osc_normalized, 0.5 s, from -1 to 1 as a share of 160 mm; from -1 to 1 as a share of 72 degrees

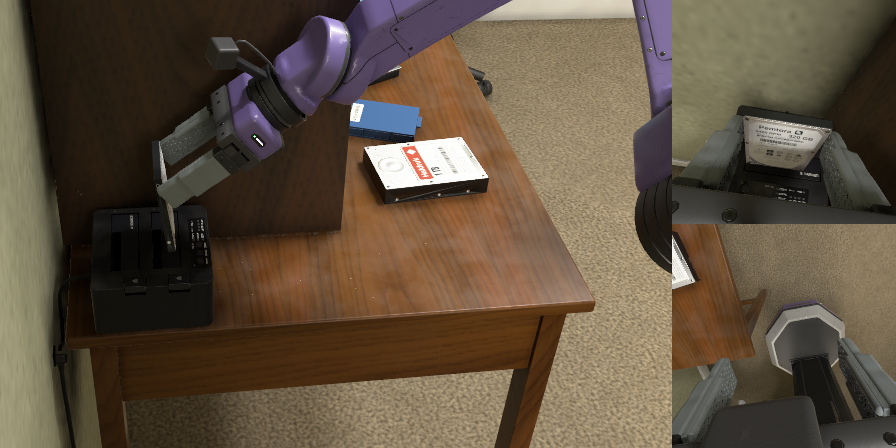R 460 69 306, 0 0 -100, 0 -100 0, 94. L 370 674 169, 0 80 -61, 100 0 0, 69. Camera -506 685 782, 77 -17 -61, -17 -98 6

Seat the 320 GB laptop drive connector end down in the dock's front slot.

[0.000, 0.000, 0.000, 0.000, 0.000, 0.000, -1.00, 0.001, 0.021, -0.025, 0.047, -0.003, -0.001, -0.26]
